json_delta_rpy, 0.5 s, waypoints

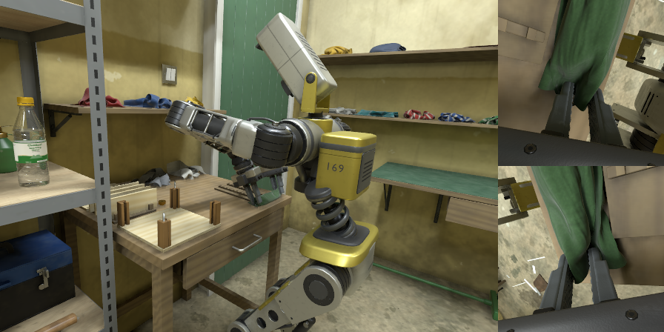R 264 -226 822, -42 12 -90, 91 -4 -42, 18. L 263 -55 822, -42 -13 -90, -90 -5 43, 18. Base. Camera -298 791 1182, 57 -79 -22, -80 -59 6

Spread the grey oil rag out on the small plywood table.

{"right": {"position": {"x": 2.4, "y": -0.5, "z": 5.9}, "rotation": {"roll": 0.1, "pitch": -0.2, "yaw": 0.0}}, "left": {"position": {"x": 2.4, "y": 0.4, "z": 6.3}, "rotation": {"roll": 0.0, "pitch": -0.7, "yaw": 0.0}}}
